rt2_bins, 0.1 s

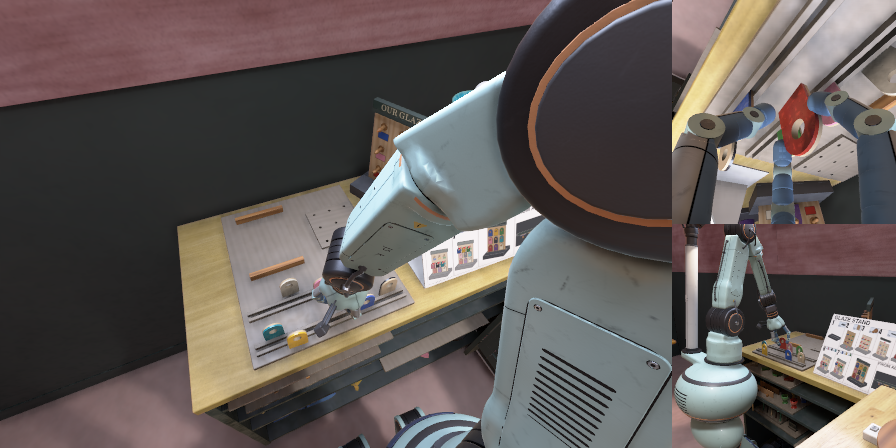R 323 52 106, 26 -6 -96, 95 18 24, 37, tips 0 -17 147, 29 14 149, -27 14 149. Base. Camera 45 180 697, 61 -25 -75, -38 -92 0

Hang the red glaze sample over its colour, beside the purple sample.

0 141 123 138 124 126 114 215 128 128 128 128 128 128 128 128 128 128 128 128
